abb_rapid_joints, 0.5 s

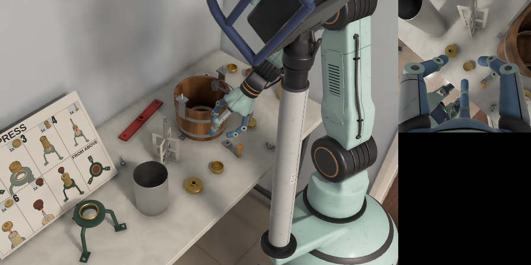R joints -6 6 140 63 33 13, 310 160 175, 10 51 -85, 47 -78 -41, 62, tips 0 -43 147, 32 18 147, -32 19 147. Torso joints 279. Base. Camera -568 685 1205, 62 -32 -72, -44 -90 2
MoveAbsJ [-6.0,5.6,140.1,63.1,33.2,13.3], vmax, fine, tool0;
g_MoveTo 61.9;
Set_thumb [0.0,-43.1,146.8];
Set_index [31.9,18.5,146.9];
Set_middle [-31.9,18.5,146.9];
Set_torso [279.1];
Set_base [0.0,0.0,0.0];

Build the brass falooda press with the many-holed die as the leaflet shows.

MoveAbsJ [-26.0,17.2,135.2,5.7,17.9,72.6], vmax, fine, tool0;
g_MoveTo 40.5;
Set_thumb [0.0,-32.4,145.7];
Set_index [25.2,14.8,145.3];
Set_middle [-25.2,14.3,145.3];
Set_base [0.0,-0.1,0.0];
